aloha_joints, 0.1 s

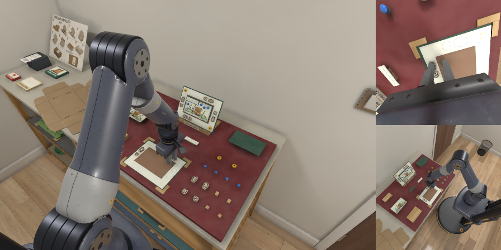R joints -14 50 97 0 33 105, 469 104 38, 1 0 -100, -100 1 -1, 23. Torso joints 546. Base. Camera 61 -285 764, 58 43 -69, 59 -81 -1
[-0.249, 0.869, 1.690, -0.004, 0.570, 1.829, 0.21, 0.546, 0.000, 0.000, 0.000]

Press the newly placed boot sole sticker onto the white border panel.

[-0.249, 0.855, 1.690, -0.003, 0.588, 1.827, 0.21, 0.545, 0.000, 0.000, 0.000]
